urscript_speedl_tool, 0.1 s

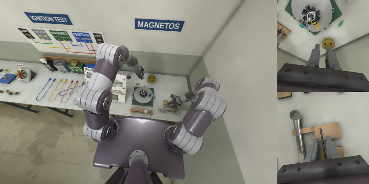R 306 865 348, -45 89 5, 12 0 99, 22. L 23 637 516, 29 94 18, -52 -1 85, 20. Base. Camera 1688, 0 87 50, 100 0 0

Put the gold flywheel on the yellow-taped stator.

speedl(in_tool([0.018, 0.001, -0.057, -0.05, 0.05, 0.12]), a=5) # right
rq_move(194) # right
speedl(in_tool([-0.017, 0.001, -0.042, 0.00, 0.00, 0.00]), a=5) # left
rq_move(200) # left
set_base([0.000, 0.000, 0.00])
